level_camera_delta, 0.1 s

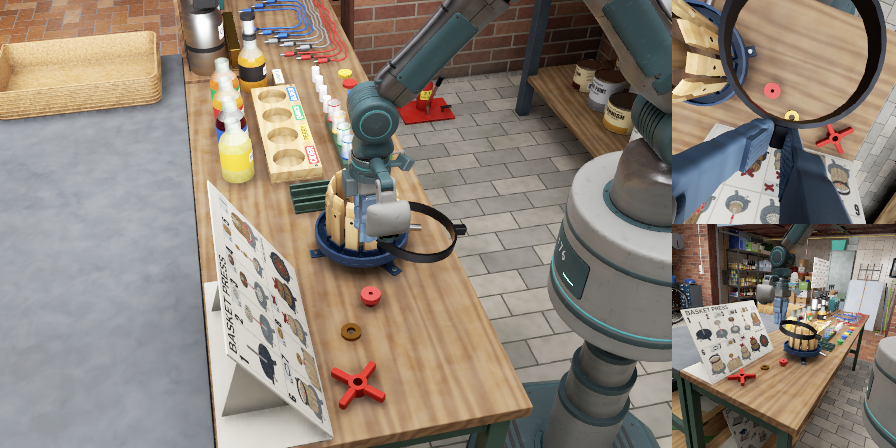R 49 811 932, -1 100 -1, 22 -1 -98, 13. Camera 1034, -1 65 76, 100 1 0

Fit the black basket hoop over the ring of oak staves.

R479467548501500499487
